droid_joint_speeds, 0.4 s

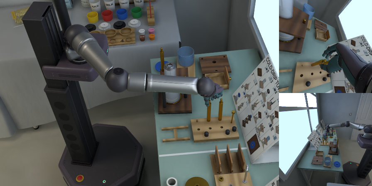R joints 44 92 80 53 -49 69 -76, 669 -77 163, 0 0 -100, 25 97 0, 27, tips 15 26 125, 24 68 126, 7 68 125, -10 40 66, -21 39 59. Torso joints 782. Base. Camera 726 -1293 1490, -21 66 -72, 97 20 -10

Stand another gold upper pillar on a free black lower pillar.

[-0.01, 0.07, 0.03, -0.03, -0.06, -0.01, -0.03, 0.71, 0.000, 0.000, 0.000, 0.000, 0.000, 0.000, 0.000, 0.000, 0.000, 0.000, 0.000, 0.000, 0.000, 0.000, 0.000, 0.001, 0.000, 0.000, 0.000]
